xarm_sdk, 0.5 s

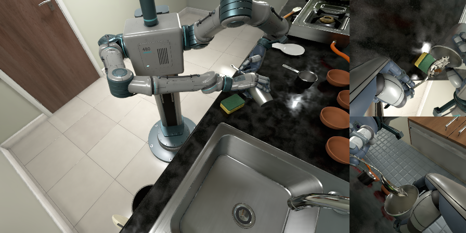R 364 418 1011, 22 71 -67, 0 68 73, 56, tips 15 9 123, 21 80 123, 4 79 123, -12 78 120, -28 76 108. L 230 388 1010, 34 -93 -15, -19 -22 96, 0, tips 14 -41 121, 23 -53 121, 6 -54 122, -8 -28 65, -17 -31 57. Camera 821 68 1534, -58 -2 -81, 9 99 -9
right.set_servo_cartesian([363.9, 417.6, 1010.7, 132.3, 8.8, 170.5])
right.set_gripper_position(508)
right.move_thumb(14.8, 8.8, 123.2)
right.move_index(21.0, 79.7, 123.1)
right.move_middle(4.1, 79.2, 123.2)
right.move_ring(-12.1, 77.8, 119.7)
right.move_little(-27.9, 75.7, 107.5)
left.set_servo_cartesian([230.3, 387.9, 1009.9, 98.6, -14.4, 17.8])
left.set_gripper_position(0)
left.move_thumb(13.9, -40.8, 121.4)
left.move_index(23.4, -53.0, 120.7)
left.move_middle(5.8, -54.0, 122.0)
left.move_ring(-7.9, -28.4, 64.6)
left.move_little(-17.0, -31.2, 56.5)

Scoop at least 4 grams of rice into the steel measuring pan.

right.set_servo_cartesian([363.8, 417.4, 1011.1, 132.3, 8.9, 170.4])
right.set_gripper_position(373)
right.move_thumb(14.5, 31.8, 118.2)
right.move_index(20.2, 64.5, 121.7)
right.move_middle(4.1, 71.7, 121.0)
right.move_ring(-11.7, 73.6, 119.3)
right.move_little(-27.8, 75.7, 107.9)
left.set_servo_cartesian([198.6, 380.0, 1020.4, 98.6, -12.5, 17.4])
left.move_thumb(15.4, -59.8, 112.3)
left.move_index(22.1, -47.0, 118.7)
left.move_middle(5.9, -48.8, 119.9)
left.move_ring(-8.1, -28.4, 63.2)
left.move_little(-16.5, -31.2, 57.2)
